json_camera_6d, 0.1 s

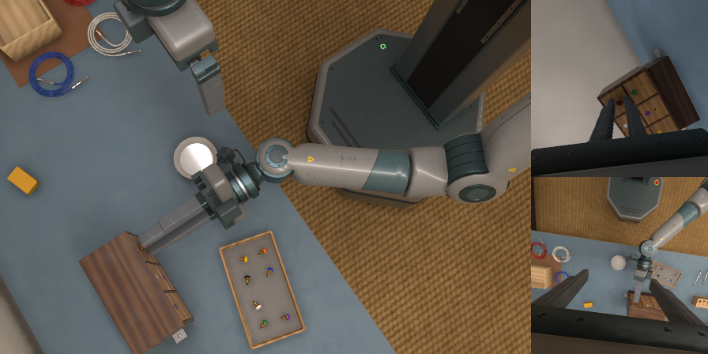R -103 -146 647, 0 21 98, 56 81 -18, 128. L -196 112 867, -83 54 -12, 23 53 82, 20. Camera 1803, 0 -21 -98
{"right": {"position": [-0.103, -0.146, 0.647], "rotation": [0.828, -0.549, 0.117, 0.561, 0.809, -0.177], "gripper": 0.128}, "left": {"position": [-0.196, 0.112, 0.867], "rotation": [-0.506, -0.653, 0.564, 0.231, 0.528, 0.817], "gripper": 0.020}}

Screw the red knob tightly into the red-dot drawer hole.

{"right": {"position": [-0.103, -0.146, 0.647], "rotation": [0.828, -0.548, 0.118, 0.561, 0.809, -0.177], "gripper": 0.128}, "left": {"position": [-0.196, 0.112, 0.866], "rotation": [-0.506, -0.650, 0.567, 0.232, 0.530, 0.815], "gripper": 0.020}}
